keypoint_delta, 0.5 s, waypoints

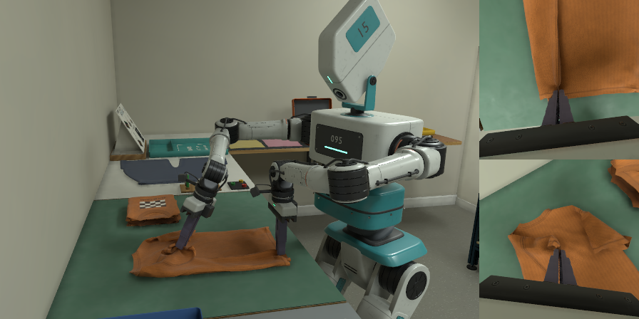R -177 572 1153, -40 91 -2, 38 19 91, 4. L 133 585 1145, 0 100 0, -24 0 97, 3. Base. Camera 1416, 0 25 97, 100 -1 0

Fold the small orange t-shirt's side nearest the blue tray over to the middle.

R494516502506502501511503509 L499507501500499504502499496 B500500500
